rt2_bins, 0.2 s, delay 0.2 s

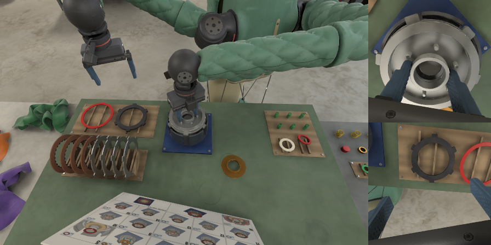R 326 -666 231, 0 0 -100, 0 -100 0, 110. L 459 -458 118, 0 0 -100, -20 98 0, 51. Camera 839 -536 629, -56 10 -82, 24 97 -5

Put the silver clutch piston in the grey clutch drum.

0 128 128 128 128 128 128 0 128 128 115 128 128 128 160
